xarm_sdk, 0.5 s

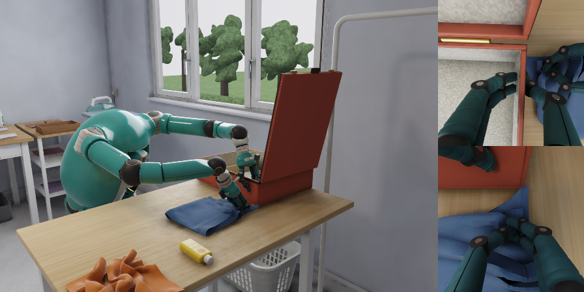R 688 -70 18, 22 47 -86, 91 -42 0, 0, tips 0 2 142, 12 0 145, -12 -2 141. L 707 26 77, 32 -17 -93, -47 -88 -1, 0, tips 0 21 147, 12 4 142, -12 4 143. Base. Camera 1174 -1348 624, -40 88 -25, 91 41 -1
right.set_servo_cartesian([688.4, -70.4, 18.3, 179.7, -31.1, 65.6])
right.set_gripper_position(0)
right.move_thumb(0.0, 1.6, 142.2)
right.move_index(11.5, 0.4, 144.9)
right.move_middle(-11.5, -2.5, 140.9)
left.set_servo_cartesian([707.2, 26.0, 76.8, -179.6, -21.2, -28.4])
left.set_gripper_position(1)
left.move_thumb(0.0, 21.3, 146.8)
left.move_index(11.5, 3.8, 142.0)
left.move_middle(-11.5, 4.3, 142.5)
base.move(0.0, 0.0, 0.0)

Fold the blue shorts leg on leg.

right.set_servo_cartesian([685.2, -75.4, 0.0, 180.3, -29.8, 65.3])
right.move_thumb(0.0, 21.7, 128.5)
right.move_index(11.5, -17.8, 134.3)
right.move_middle(-11.5, -14.4, 135.5)
left.set_servo_cartesian([710.0, 24.9, 77.9, -178.9, -21.5, -27.8])
left.set_gripper_position(0)
left.move_thumb(0.0, -12.1, 130.2)
left.move_index(11.5, 13.8, 135.6)
left.move_middle(-11.5, 14.8, 135.7)
